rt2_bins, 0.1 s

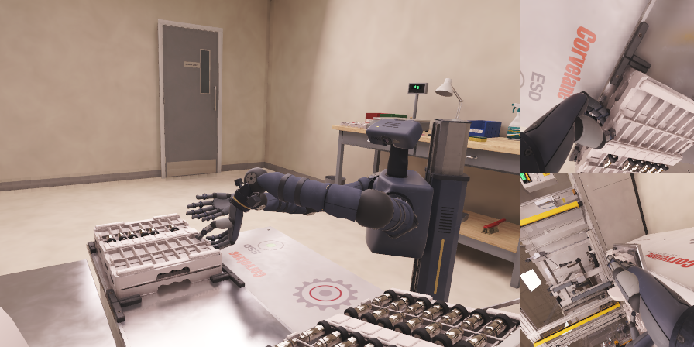R 659 288 851, 16 75 64, 74 34 -58, 28, tips 56 104 74, 26 141 100, 5 153 102, -18 145 97, -40 123 85. L 606 502 767, 88 32 -34, 32 12 94, 12, tips 15 -35 124, 21 -62 126, 4 -63 126, -12 -61 122, -28 -63 109. Camera 260 1369 1158, 21 -95 -21, -97 -22 4

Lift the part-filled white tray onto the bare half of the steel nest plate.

0 128 128 128 128 128 128 180 128 128 128 128 128 128 128 128 128 128 128 128 128 128 128 128 128 129 128 127 128 253 128 128 128 128 128 128 128 128 128 128 128 128 128 128 128
